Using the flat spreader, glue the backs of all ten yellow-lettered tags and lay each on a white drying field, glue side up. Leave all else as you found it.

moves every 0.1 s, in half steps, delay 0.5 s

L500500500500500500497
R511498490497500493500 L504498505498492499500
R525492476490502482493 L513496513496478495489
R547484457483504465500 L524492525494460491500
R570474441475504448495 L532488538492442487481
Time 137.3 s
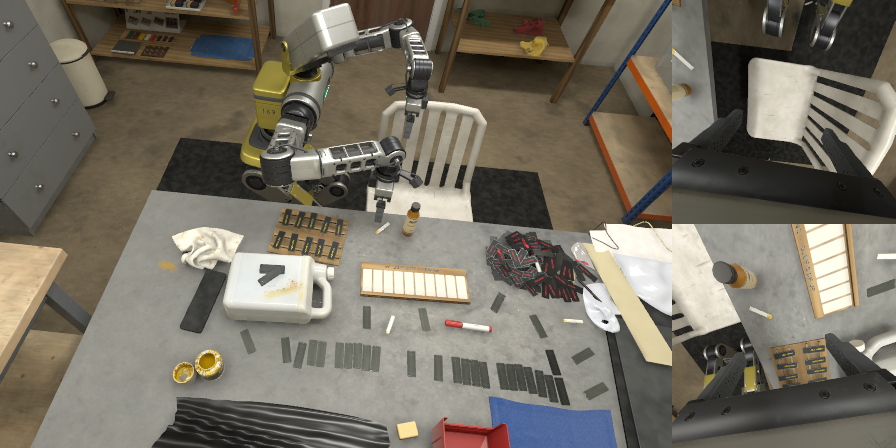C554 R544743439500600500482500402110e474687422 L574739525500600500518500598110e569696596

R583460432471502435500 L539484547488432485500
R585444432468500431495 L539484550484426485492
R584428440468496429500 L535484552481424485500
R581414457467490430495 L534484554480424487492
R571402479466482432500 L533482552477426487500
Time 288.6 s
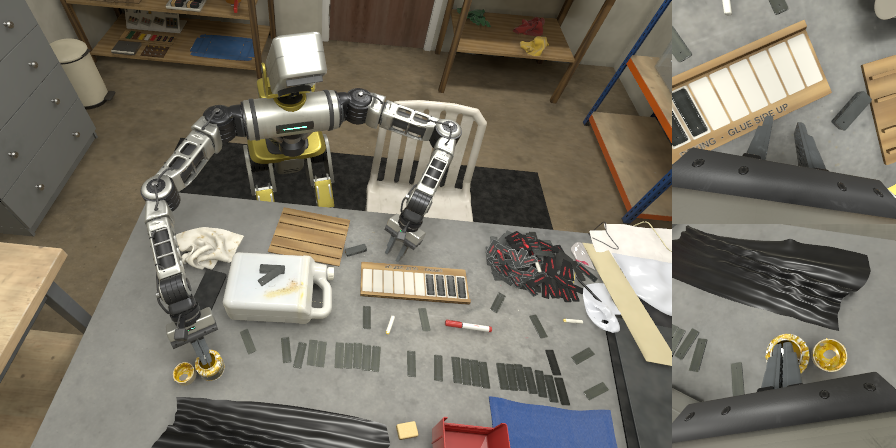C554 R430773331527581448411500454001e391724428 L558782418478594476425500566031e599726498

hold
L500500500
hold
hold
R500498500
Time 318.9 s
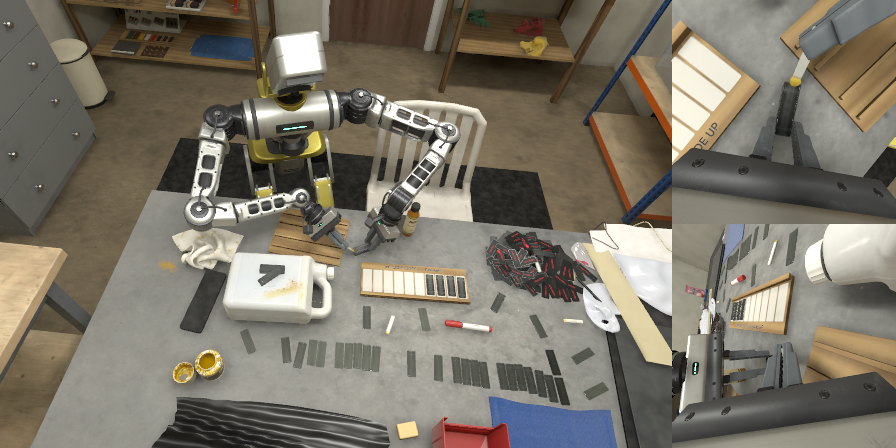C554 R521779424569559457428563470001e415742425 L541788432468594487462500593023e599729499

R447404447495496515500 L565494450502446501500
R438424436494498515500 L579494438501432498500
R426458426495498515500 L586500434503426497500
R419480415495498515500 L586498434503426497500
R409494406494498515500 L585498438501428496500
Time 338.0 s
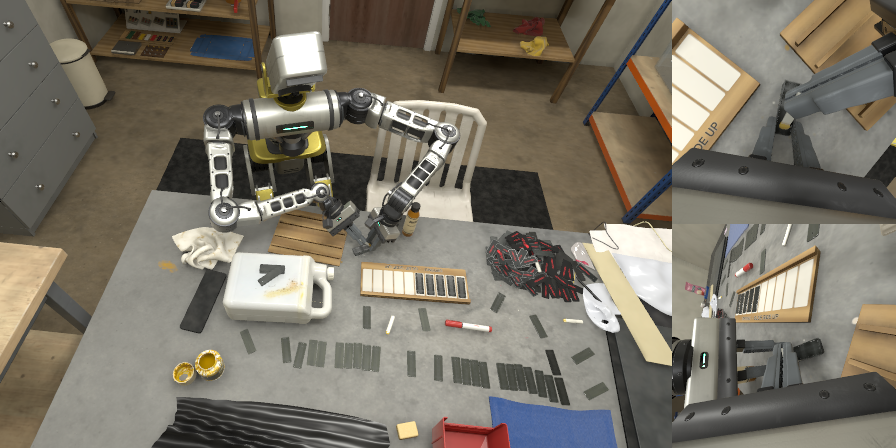C554 R536779429568558456428562470001e430743426 L541789432469594487463500593023e599729499

R467508484
R473508486
R480508490
R486508492
hold
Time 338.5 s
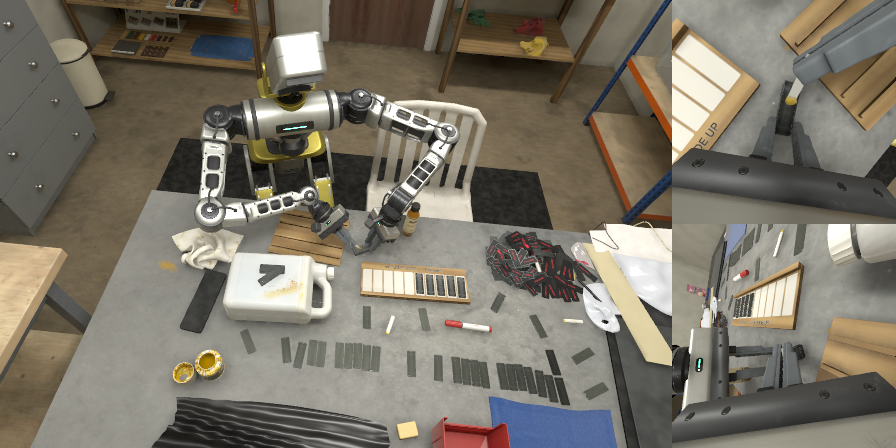C554 R527779426569558457429563470002e421742425 L541789432469594487463500593023e599729499

hold
hold
R488484492
R481458486 L502498501
R474422476497500510500e479432486 L502482499500498500500
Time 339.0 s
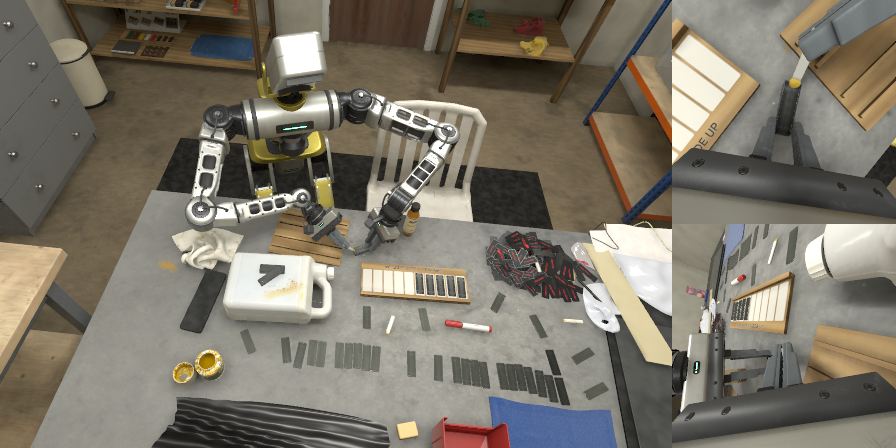C554 R522779424569558457429563470002e415742425 L541789432469594488463500593023e599729499

R463400464495498515500e471402485 L506466493500494500500
R455388455495498517500e461396492 L518470480500478500500
R452390452495498515500e457404504 L533486466502462499500e503496503
R448404445494496515500 L550494450502446499500e499494496
R439426438495496515500 L562496439501434498500e497488489
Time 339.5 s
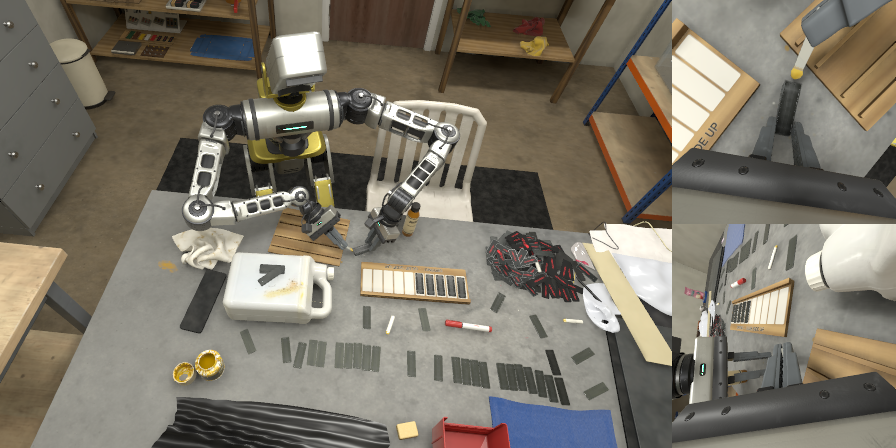C554 R520775422568559456427562471001e414738425 L541789432469594488463500593023e599729499

R428456426495498515500 L567496436501426498500e494492484
R418482417495498515500 L567496436501424496500
R409494406495498515500 L566496438503428497500
R404500403493496517500 L563496443501434498500
R402502400493496517500 L549496456501448498500
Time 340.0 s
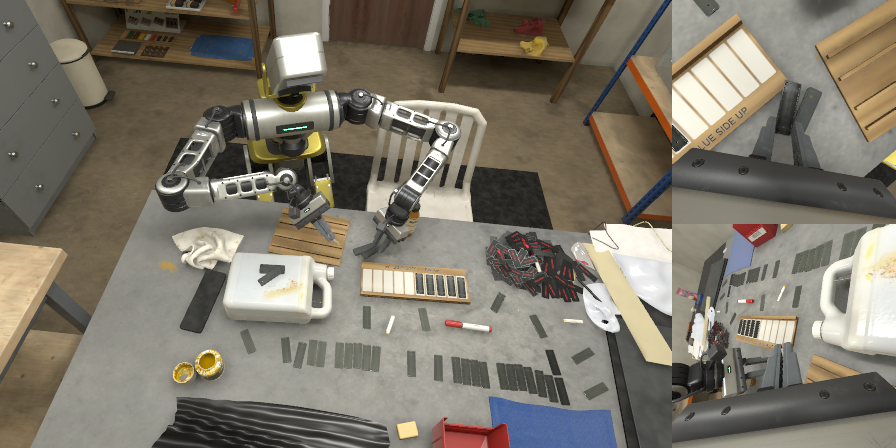C554 R507747410560566455420549466001e403713424 L549783425473594481439499579023e599727498

R400502400495498517500 L534498470501464498500
R400502400495498517500e477500514 L517498484501482498500
R400502400493496517500e485500510 L506500495
R400502400493496517500e495504503
R402508402493498517500e506502495 L499502502500500500500
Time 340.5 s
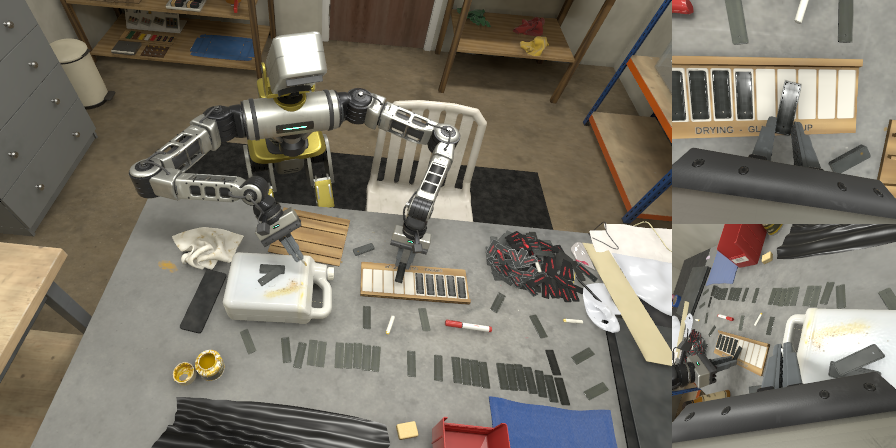C554 R485741387551572453415535462001e387710431 L567782409492595471403499524023e597726492

R407520406493498517500
R410536409493496517500 L500500500
R418560417493496517500
R431572430493498517500
R448564449494500513500
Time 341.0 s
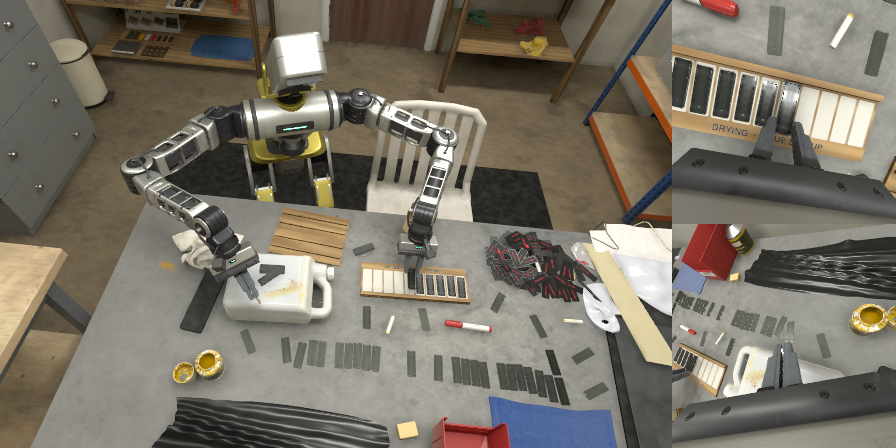C554 R457742359541577451412520458001e381711434 L572782405498595470400500507023e595726489

R467546465495500509500
R484524483
R497508495499500504500
R502500501499500502500
hold
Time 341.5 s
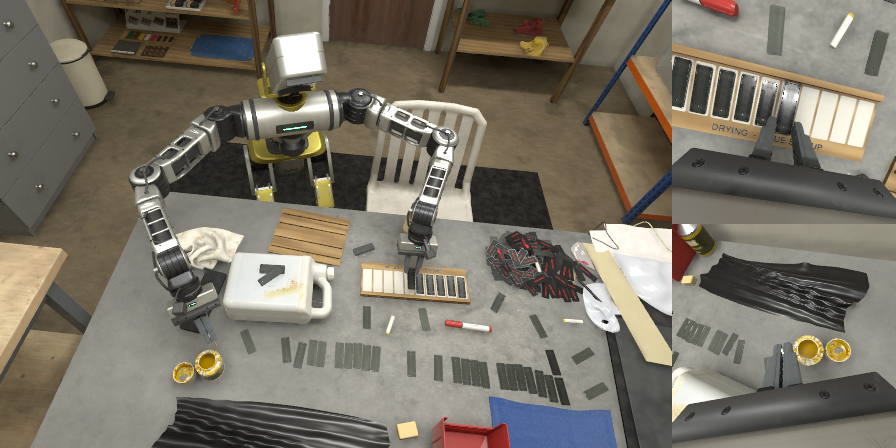C554 R436752337532579448411506455001e387716430 L572782405498595470400500507023e595726489

R500500500
hold
R501514498 L500508500
R502540499 L500522500
R500560500 L500530500
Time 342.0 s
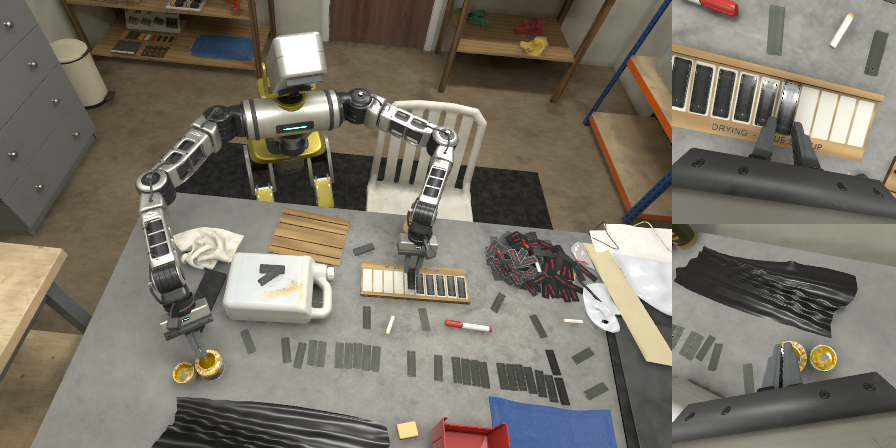C554 R430760331528580446411500454001e390719429 L572782405498595470400500507023e595726489

R500564500e502520501 L500526500
R500548500 L500518500
R500520500 L500510500
L500502500500500500510
R498498499 L500500500500500500507
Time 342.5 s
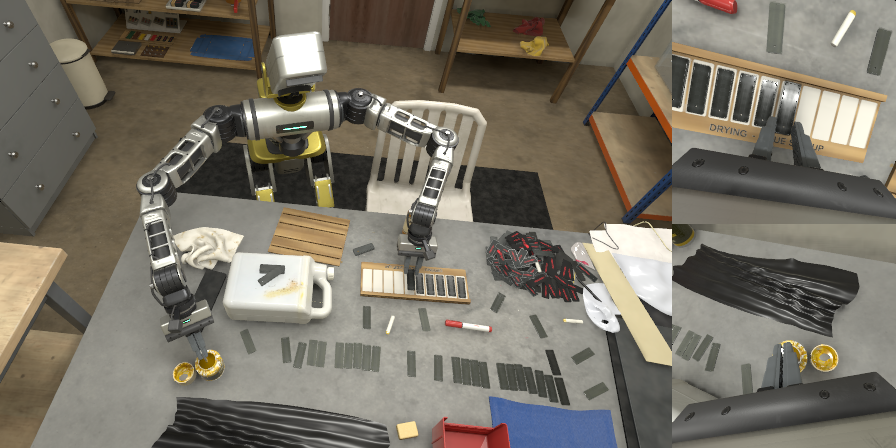C554 R430764331528580446411500454001e390721428 L572784405498596470400500507023e595727489

hold
hold
R500498500
hold
R500498500 L498490501
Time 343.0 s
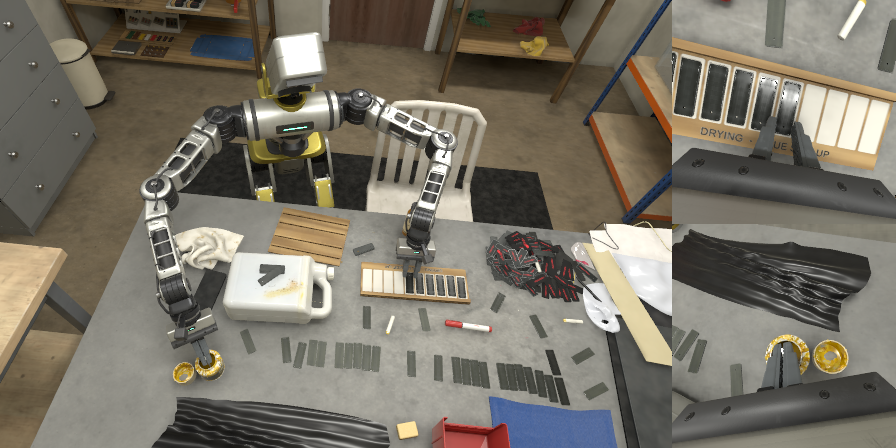C554 R430774331528579446411500454001e390724428 L572788405498595470400500507023e595729489

R500498500 L497472503500504500500
R500496500 L486468512500514500500
L472482525499530502500e511486520
R500498500 L457494539498546501500
R500498500 L443496552498562501500
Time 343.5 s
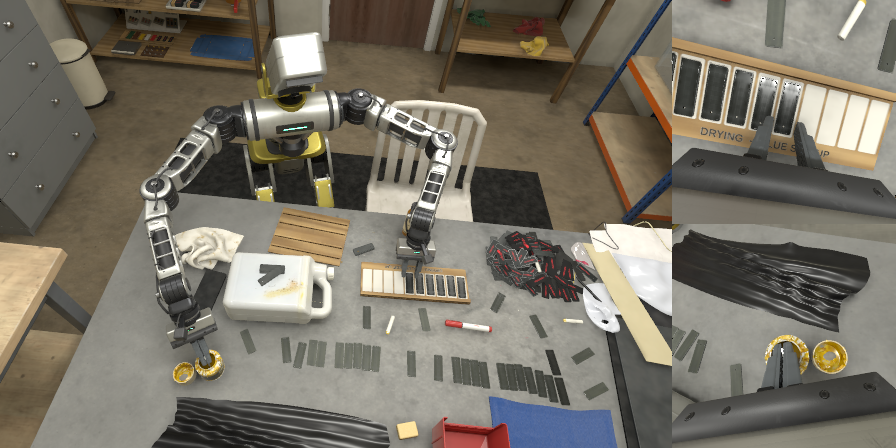C554 R430773331528580446411500454001e390724428 L571788405498595470400500507030e595729489

L434498560499572502500
R500498500 L431498563499574504500
R500496500 L433498564499574504503
L436498562498570501500
R500498500 L445498552498560501500
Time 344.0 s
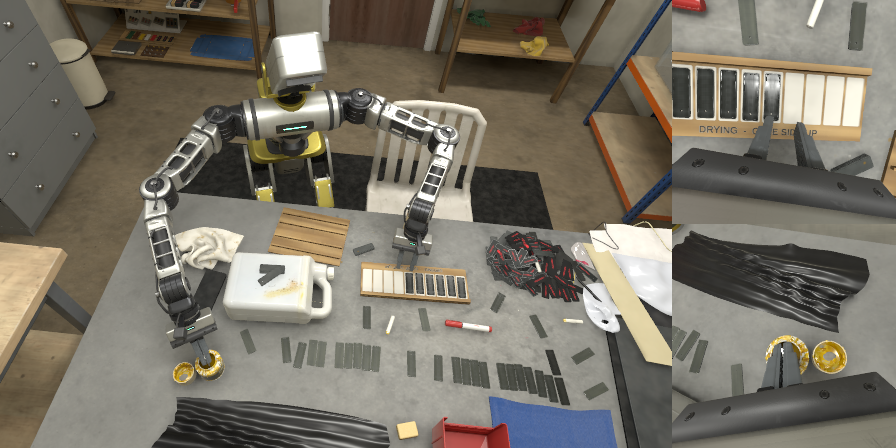C554 R430773331528579446411500454001e390723428 L565783410491595470404500528030e597726493

R500498500 L461498539499544502500
L478500525501526502500
R500498500
R500498500 L498500501500502500500
R500498500
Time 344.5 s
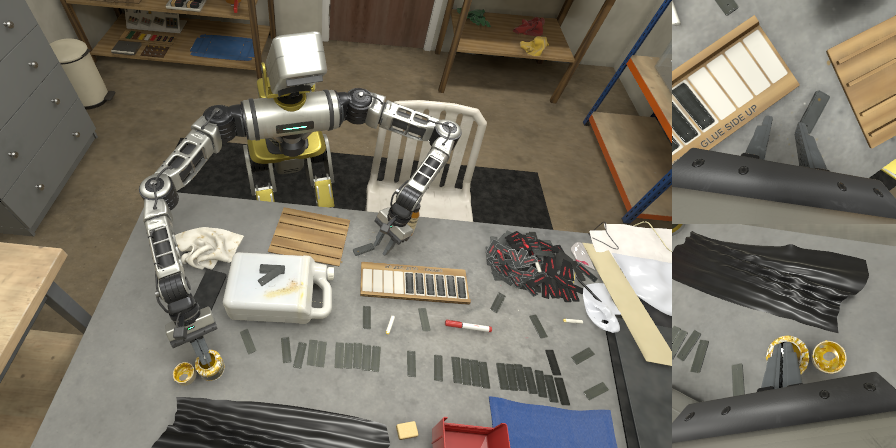C554 R430772331528580446411500454001e390723428 L547782427473594481443500582033e599727499

hold
hold
hold
R500498500
hold
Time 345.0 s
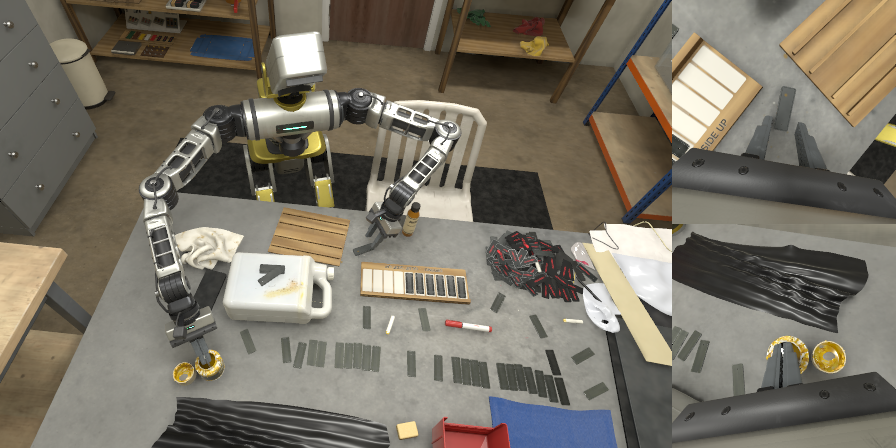C554 R430772331528580446411500454001e390723428 L541782432468594487463500593033e599727499

R500496500
hold
R500498500
R500498500
R500494500
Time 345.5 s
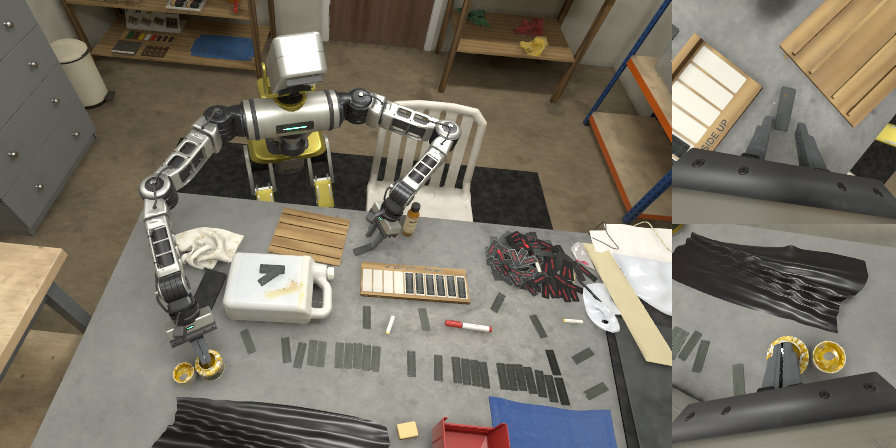C554 R430771331528580446411500454001e390723428 L541782432468594487463500593033e599727499

R500476500
R501454502
R510430509501500498500
R521416521502500494500
R541422539504500493500
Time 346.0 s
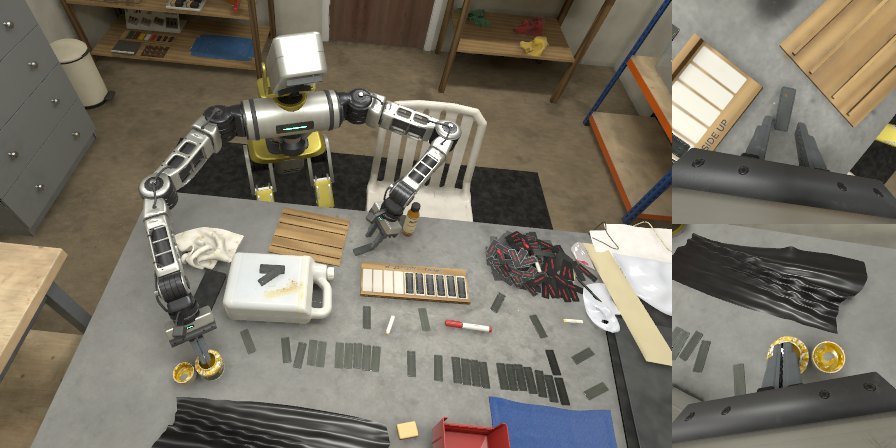C554 R430771331528580446411500454001e390723428 L541782432468594487463500593033e599727499

R558434559505502489500
R575448577505502485500e470476518
R586462588505504485500e474478517
R595480595507504483500e481488513
R596494597507502483500e489496507
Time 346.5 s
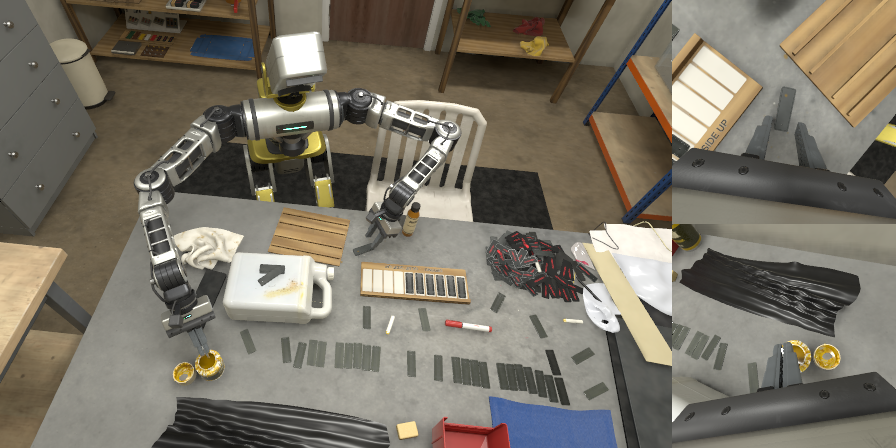C554 R432756333529579446411502454001e388717429 L541782432468594487463500593033e599727499

R596498597507502483500e500498500
R598500598507502483500e510494495
R598500598507502483500
R598500598507502483500
R596500597507502483500
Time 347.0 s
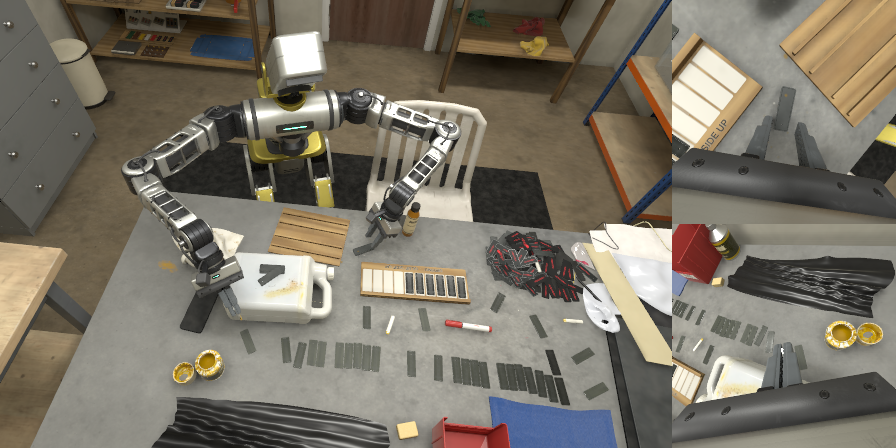C554 R453743354538577449411515457001e381711433 L541782432468594487463500593033e599727499

R597500595507502483500
R594500592507502483500e555496475
R588506589505502483500e559498476
R580524582505504485500
R571548571506504485500
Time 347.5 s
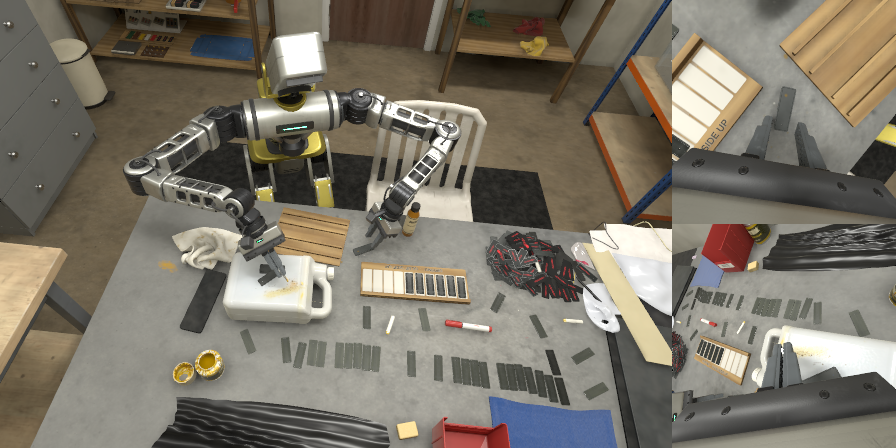C554 R479743381548573452413531461001e385710432 L541782432469594487463500593033e599727499

R558574559506502485500
R548594550505502485500
R545602545505502483500e540582497
R542602542505502485500
R532580532503502488500
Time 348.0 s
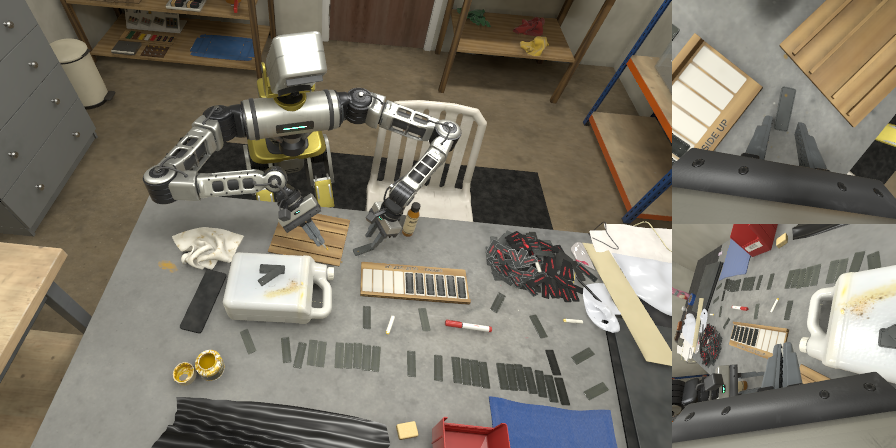C554 R501744404557568454418544464001e400711425 L541782432469594487463500593033e599727499

R520554523502502492500
R509526511501500496500
hold
R500500500
hold
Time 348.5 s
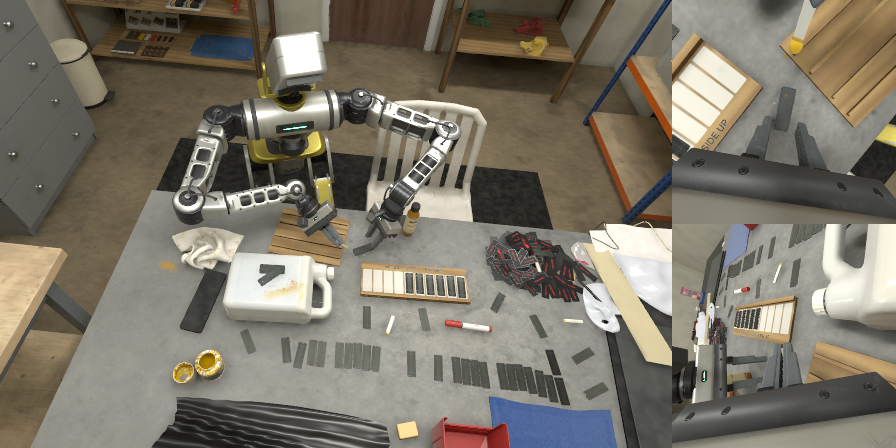C554 R517769420566561456425559470001e412731423 L541782432469594487463500593033e599727499

L500502500
R508502502 L502516501
R517502505 L502528501502498501500
R530502511e534500498 L502530501
R540504514 L500526500
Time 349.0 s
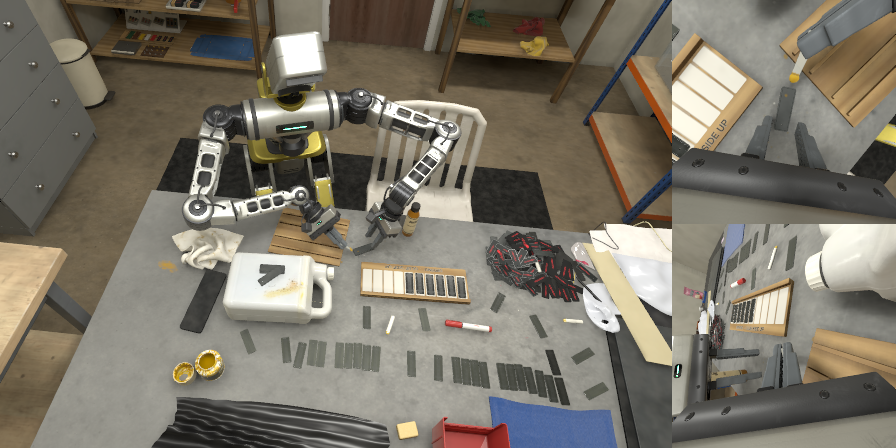C554 R520777423568559456427562471001e414739425 L541782432469594487463500593033e599727499

R545506516 L500518500
R545508517 L500510500
R535508515500498500500
R526508510 L500502500500500500467
R522508509e524500503 L500500500
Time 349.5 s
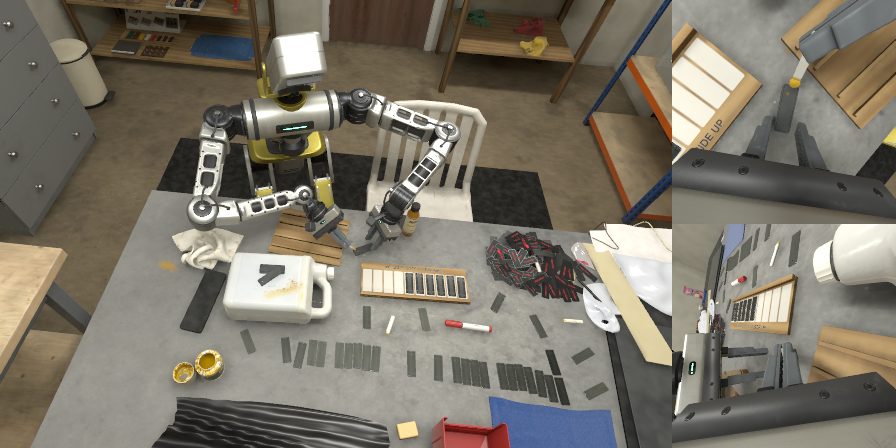C554 R524777424568559456427562471001e419739424 L542787432468594488462499593033e599729499

R521506508
R519504508
R515506506
R500506500
R483506495
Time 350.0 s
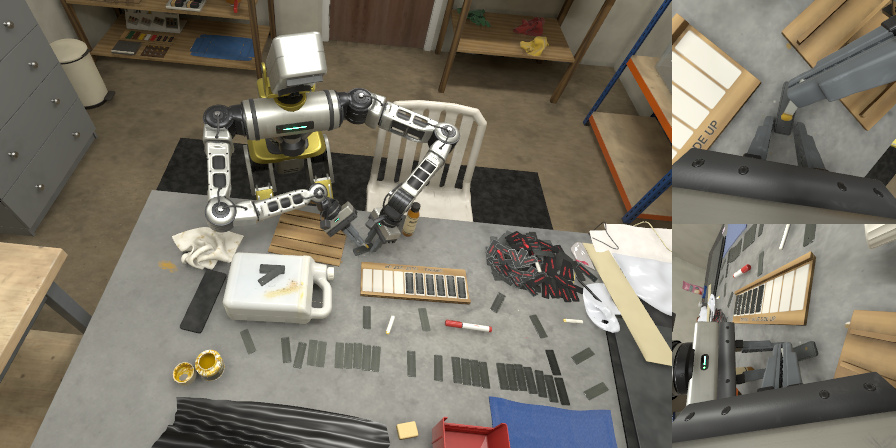C554 R534779428568559457427562470001e430742426 L542790432468594488462499593030e599730499

R472506490
R465506485
R465506485 L500500500
R465506485e470490495 L500502500
R465506485e468488495
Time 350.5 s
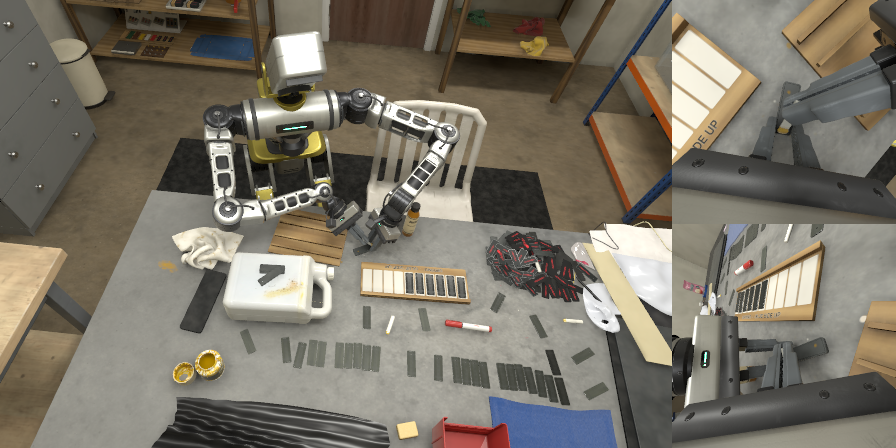C554 R538780430568559456427562470001e433742426 L542790432468594488462499593023e599730499

R463506483e468490497
R465506485 L502502501500500500500
R467506486
R472506488
R480506490
